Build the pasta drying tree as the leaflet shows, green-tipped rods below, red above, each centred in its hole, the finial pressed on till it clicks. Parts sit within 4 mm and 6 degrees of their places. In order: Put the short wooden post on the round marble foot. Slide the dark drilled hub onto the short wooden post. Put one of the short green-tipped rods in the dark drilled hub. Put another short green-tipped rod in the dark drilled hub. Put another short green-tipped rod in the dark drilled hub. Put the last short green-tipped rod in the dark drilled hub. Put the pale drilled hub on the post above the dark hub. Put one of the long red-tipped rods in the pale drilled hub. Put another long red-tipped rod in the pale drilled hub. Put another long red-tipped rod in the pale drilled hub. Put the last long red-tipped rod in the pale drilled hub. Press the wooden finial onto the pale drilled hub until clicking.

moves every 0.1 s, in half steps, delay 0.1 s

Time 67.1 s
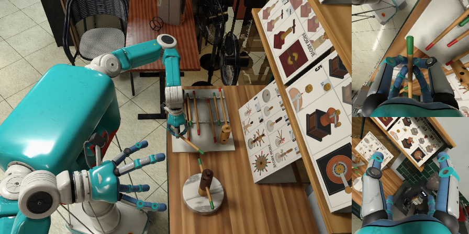C552 R493643323591524533532508406126t500427623i572500623m500572623r428500623e422682261 L507770431508598482502518598013t500513622i514500622m500487622r487500622e496721513

L446482405516474514500i480501488m501520488r519501489
L446482410518474513500e562516363
L452484426520478509500e551488378
L462488443516484507500e535478404
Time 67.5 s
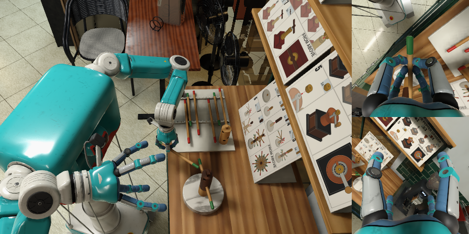C552 R494643323591524533532508406126t500427623i572500623m500572623r428500623e422682261 L495767413502600496483504599013t500513622i514500622m500486622r487500622e509724486

L478492470509490504500
L491496491
hold
hold
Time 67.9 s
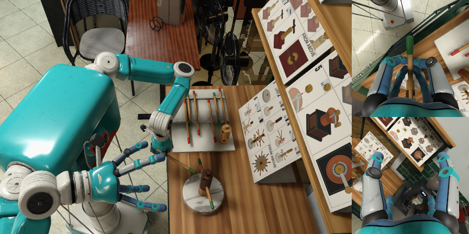C552 R493643323591524533532508406126t500427623i572500623m500572623r428500623e422682261 L492766409500600500479500598013t500513622i514500622m500486622r487500622e511722479

hold
L503500499
L506502496
L507502494500502500500
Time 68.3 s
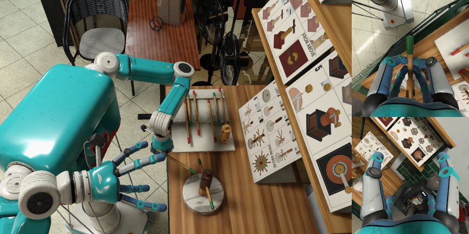C552 R493643323591524533532508406126t500427623i572500623m500572623r428500623e422682261 L493767409500600500479500598013t500513622i514500622m500486622r487500622e511722479

L507502494
L508502497
L508502497
L506502496
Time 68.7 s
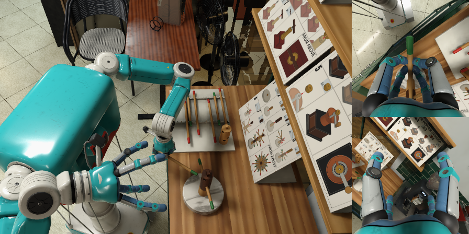C552 R494643323591524533532508406126t500427623i572500623m500572623r428500623e422682261 L495768408500600500480500598013t500513622i514500622m500486622r487500622e511723478

L507502494
L509502495
L509502495500502500500
L507500494
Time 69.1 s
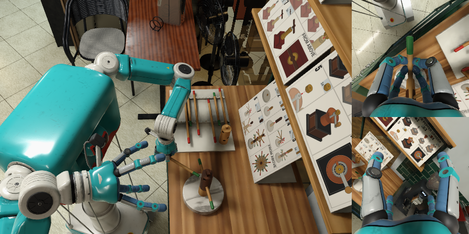C552 R494643323591524533532508406126t500427623i572500623m500572623r428500623e422682261 L497769407500600500480500598013t500513622i514500622m500486622r487500622e511723477

L507498494
L507496494
L507496494
L507498494
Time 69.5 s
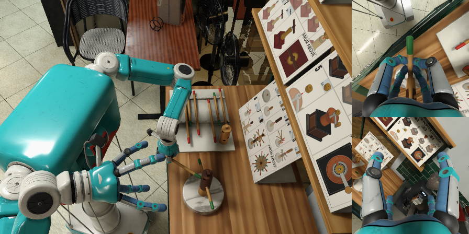C552 R494643323591524533532508406126t500427623i572500623m500572623r428500623e422682261 L499769405500600500481500598013t500513622i514500622m500486622r487500622e511723476

L509498495
L509498495
L509496495
L507496494
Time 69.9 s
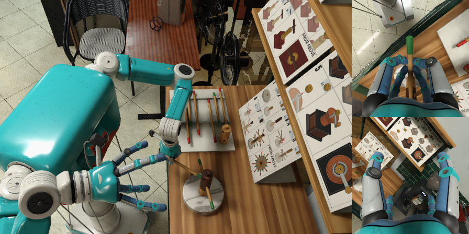C552 R494643323591524533532508406126t500427623i572500623m500572623r428500623e422682261 L501769404500600500481500598013t500513622i514500622m500486622r487500622e511722476

L507498494
L507498494
L509498495i480501488m501520489r519501490
Li480501488m501520489r519501490
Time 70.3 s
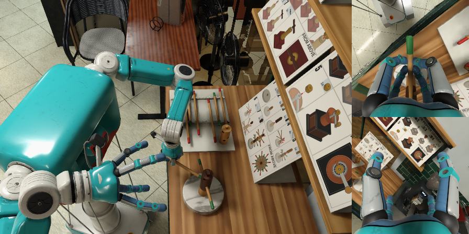C552 R494643323591524533532508406126t500427623i572500623m500572623r428500623e422682261 L503769403500600500481500598013t500513622i514500622m500486622r487500622e512722474

Li480501488m501520488r519501489
hold
hold
L507498494t500486492r520500487
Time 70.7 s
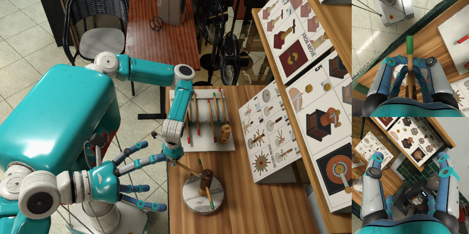C552 R493643323591524533532508406126t500427623i572500623m500572623r428500623e422682261 L503769403500600500481500598013t500513622i514500622m500486622r487500622e512722474

L524498485
L538496475
L542496471
L544496471
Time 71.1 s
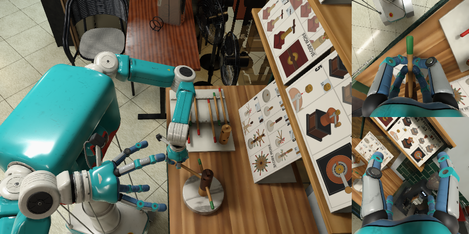C552 R494643323591524533532508406126t500427623i572500623m500572623r428500623e422682261 L510769398500600500480500598013t500513622i514500622m500486622r487500622e512721470

L544498471
L544498471
L544498470500500500500
L543496473
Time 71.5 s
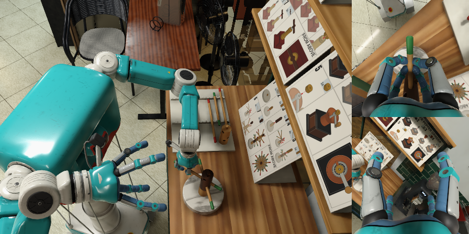C552 R494643323591524533532508406126t500427623i572500623m500572623r428500623e422682261 L520769392499600501480499598013t500513622i514500622m500486622r487500622e513719464

L538496475
L528498482
L512498492
hold
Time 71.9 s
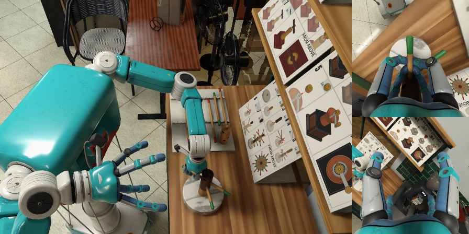C552 R494643323591524533532508406126t500427623i572500623m500572623r428500623e422682261 L526769388499600501480499598013t500513622i514500622m500486622r487500622e513718459

hold
Lt500493497i489500495m500511495r511500495
Lt500501500i499500500m500501500r501500500
Lt500501500i501500500m500499500r499500500
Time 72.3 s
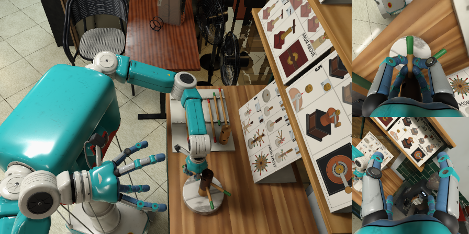C552 R494643323591524533532508406126t500427623i572500623m500572623r428500623e422682261 L526769388500600500480500598015t500514623i515500623m500486623r486500623e513718459

Lt500502499i502500499m500498499r498500499
Lt500503499i503500499m500497499r497500499
Lt500508500i508500500m500492500r492500500
Lt500510501i510500501m500490501r490500501
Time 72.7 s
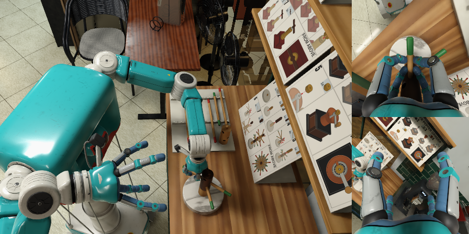C552 R494643323591524533532508406126t500427623i572500623m500572623r428500623e422682261 L526769388500600500480500598023t500519622i519500622m500482622r482500622e513718459

Lt500507501i507500501m500493501r492500501
Lt500503500i503500500r497500500
Lr499500500
hold
hold
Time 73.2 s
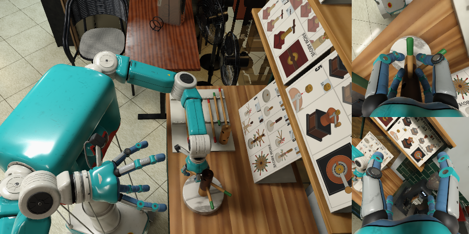C552 R494643323591524533532508406126t500427623i572500623m500572623r428500623e422682261 L526769388500600500480499598037t500525623i525500622m500475623r475500623e513718459

L491486505
L480468511
L469456519
L463456529499498497500
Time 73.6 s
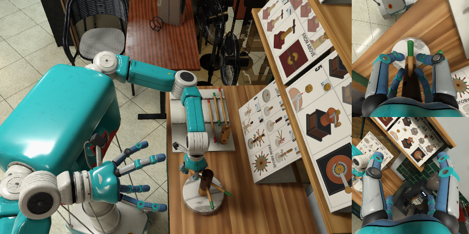C552 R494643323591524533532508406126t500427623i572500623m500572623r428500623e422682261 L523764390500600500480500598037t500525623i525500622m500475623r475500623e513716462

L471466535493492492500
L491480540487484485500
L508488541483478479500
L515494540483474479500
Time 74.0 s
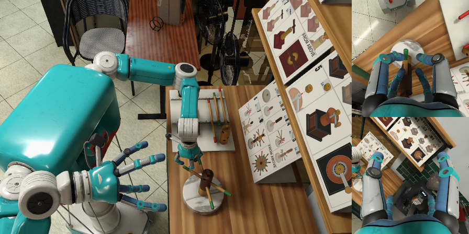C552 R494643323591524533532508406126t500427623i572500623m500572623r428500623e422682261 L521759398510599492471510595037t500525623i525500622m500475623r475500623e513716474

L515494540482472481500
L517494541481472483500
L517496541481470483500
L516498542482468485500
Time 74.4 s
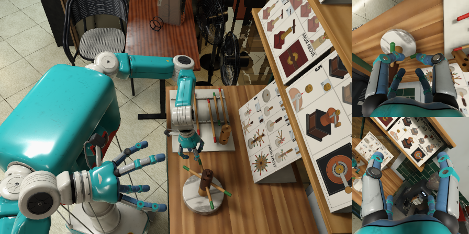C552 R494643323591524533532508406126t500427623i572500623m500572623r428500623e422682261 L525758406526595483454528584037t500525623i525500622m500475623r475500623e510718487

L516498542482468487500
L519498541483468490500
L519500541482468492500
L518502543484466493500
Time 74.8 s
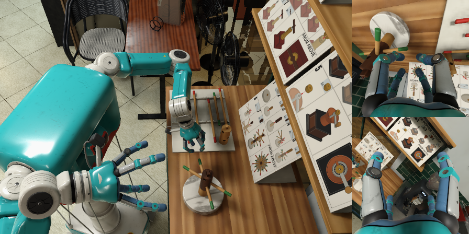C552 R494643323591524533532508406126t500427623i572500623m500572623r428500623e422682261 L529758415538590478438542567037t500525623i525500622m500475623r475500623e505720498

L518502543483466494500
L519502541484466497500
L520504544483464499500
L518504543485464500500
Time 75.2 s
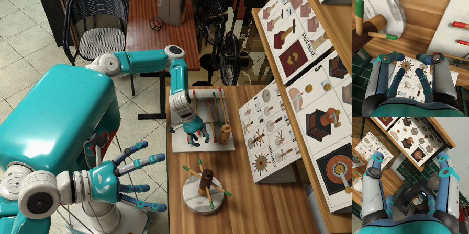C552 R493643323591524533532508406126t500427623i572500623m500572623r428500623e422682261 L534759424545586478425550543037t500525623i525500622m500475623r475500623e500723507

L518504543485464500500
L520504542486466502500e479500528
L520506542485466504500e479498528
L520508544486464507500
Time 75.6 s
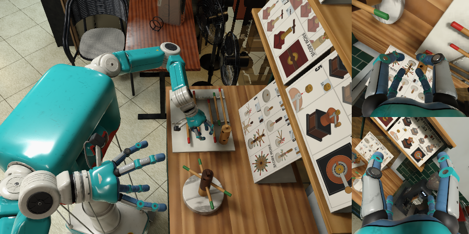C552 R493643323591524533532508406126t500427623i572500623m500572623r428500623e422682261 L539761433549585481416552516037t500525623i525500622m500475623r475500623e495723513

L520508544486464507500
L521508545488464508500
L521508545489464510500
L521510545491464511500
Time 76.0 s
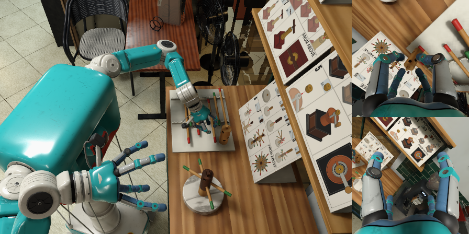C552 R493643323591524533532508406126t500427623i572500623m500572623r428500623e422682261 L544763443548587486412546488037t500525623i525500622m500475623r475500623e492724517

L521510545490466513500
L523510546492466514500
L523510546493466516500
L523510546493466516500
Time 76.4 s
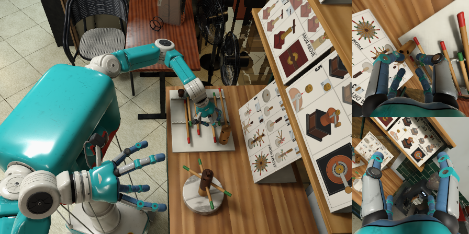C552 R493643323591524533532508406126t500427623i572500623m500572623r428500623e422682261 L549766453541591492414535463037t500525623i525500622m500475623r475500623e490724519

L523512546494466517500
L524512548495468520500
L524512548496470523500
L527512547497472525500
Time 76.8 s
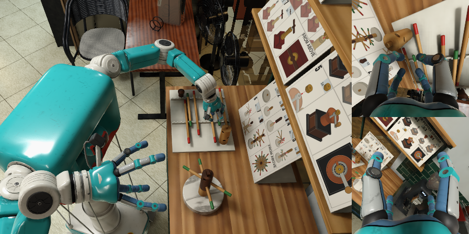C552 R493643323591524533532508406126t500427623i572500623m500572623r428500623e422682261 L554770463528596497421521442037t500525623i525500622m500475623r475500623e491724518

L527514547498474528500
L527514547500476529500
L522512543501478527500
L518508537500484524500
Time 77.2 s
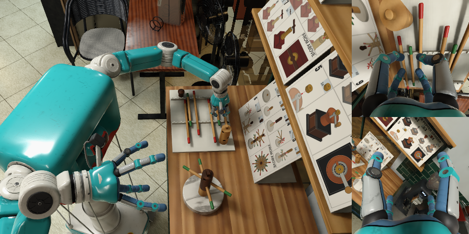C552 R494643323591524533532508406126t500427623i572500623m500572623r428500623e422682261 L560773474505600500432504427037t500525623i525500622m500475623r475500623e495724513

L513506525499490517500
hold
hold
hold
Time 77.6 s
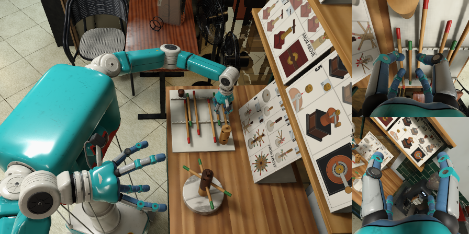C552 R494643323591524533532508406126t500427623i572500623m500572623r428500623e422682261 L561774476500600500434499425037t500525623i525500622m500475623r475500623e497724510

hold
L500518511t500498500i498500500m500502500r502500500
L499540522t500497499i496500499m500506498r505500498
L495560531t500498500i498500500m500502500r502500500
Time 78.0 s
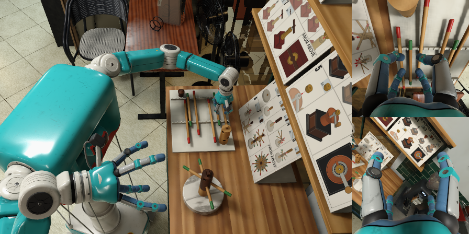C552 R494643323591524533532508406126t500427623i572500623m500572623r428500623e422682261 L561779478500600500434500425033t500524622i524500622m500477623r477500623e496725511

L496568533t500497499i495500498m500506498r506500498
L497562525t500491497i487500495m500513495r513500495
L498550514t500499500i498500500m500502500r502500500e496514498
L498542505t500496499i494500498m500506498r506500498
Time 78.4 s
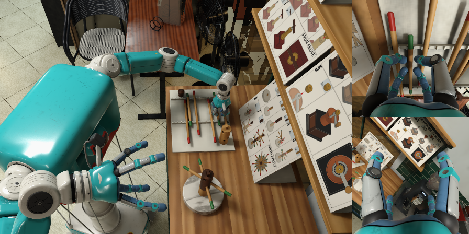C552 R494643323591524533532508406126t500427623i572500623m500572623r428500623e422682261 L561792483500600500434500425019t500518621i515500620m500486620r485500620e494730511

L499532502t500505502i507500503m500492503r492500503
L500520500t500504502r493500503
Li507500503
hold
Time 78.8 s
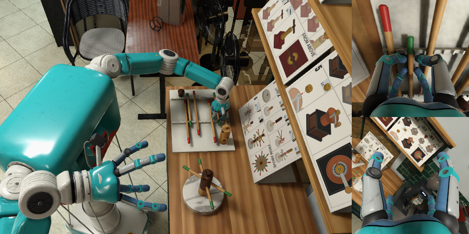C552 R494643323591524533532508406126t500427623i572500623m500572623r428500623e422682261 L561797484500600500434500425030t500522623i521500622m500479623r479500623e494732510

hold
L497496501r499500500
Lt500496500i496500500m500503500r504500500
L497496501t500495500i495500500m500504500r505500500
L497494501t500495500i495500500m500504500r505500500
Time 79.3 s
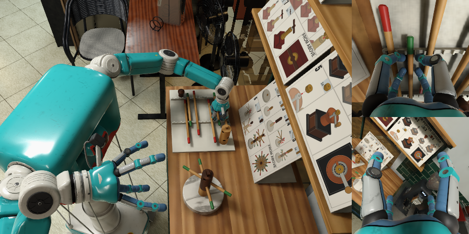C552 R494643323591524533532508406126t500427623i572500623m500572623r428500623e422682261 L561797484500600500434500425028t500520623i521500623m500479623r479500623e494732510

Lt500495500i495500500m500504500r505500500
Lt500495500i495500500m500504500r505500500
Lt500495500i495500500m500504500r506500500
Lt500499500i498500500m500501500r502500500
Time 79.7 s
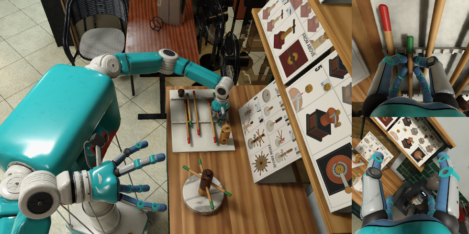C552 R493643323591524533532508406126t500427623i572500623m500572623r428500623e422682261 L560796484500600500434500425018t500515624i516500624m500483624r485500624e494731510

Lt500494497i490500495m500509496r509500495
Lt500488492i482500489m500517490r518500489
Lt500484490i477500485m500522486r522500485
Lm500521488r521500487
L498494499t500486492i479500487
L498480499m500520489r520500488
